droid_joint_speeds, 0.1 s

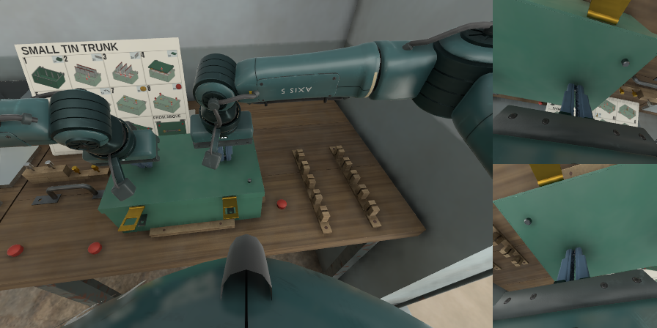R joints 96 8 -98 94 -99 79 -100, 459 49 926, 26 4 -97, -12 99 0, 5. L joints 101 59 -107 131 61 -76 84, 435 223 927, 46 6 -89, -13 99 0, 5. Torso joints 360. Base. Head 0 48. Camera 108 0 1286, 67 0 -74, 0 -100 0

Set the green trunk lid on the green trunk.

[0.00, 0.00, 0.00, 0.01, 0.00, 0.01, 0.01, 1.00, 0.00, 0.00, 0.00, -0.01, 0.01, 0.00, -0.01, 0.80, 0.000, 0.000, 0.000, 0.00, 0.00, 0.00]
